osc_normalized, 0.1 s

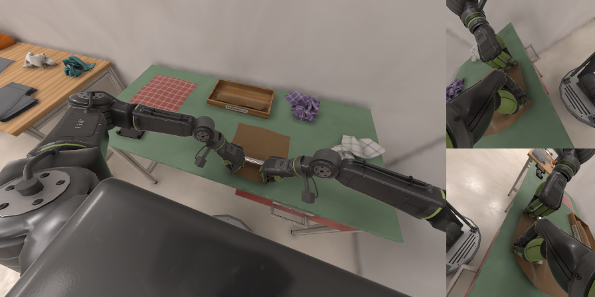R 336 -66 877, -4 1 -100, 8 100 1, 0, tips 14 40 125, 22 51 126, 5 50 126, -13 47 122, -28 49 109. L 332 74 878, -4 -1 -100, -10 99 0, 0, tips 14 -38 125, 21 -50 126, 5 -50 126, -12 -47 122, -28 -49 109. Base. Head 20 58. Camera 88 24 1433, 50 18 -85, 34 -94 0

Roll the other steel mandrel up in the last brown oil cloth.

[0.001, -0.002, 0.007, 0.004, 0.011, 0.000, 1.00, 0.000, 0.000, 0.000, 0.000, 0.000, 0.000, -0.003, -0.007, -0.006, 0.000, 0.000, 0.000, 0.000, 0.000, 0.000, 0.003, 0.000, 0.005, -0.003, 0.007, 0.000, 1.00, 0.000, 0.000, 0.000, 0.000, 0.000, 0.000, 0.000, 0.000, 0.000, 0.000, 0.000, 0.000, 0.000, 0.000, 0.000, 0.000, 0.000, 0.000, 0.000, 0.000]
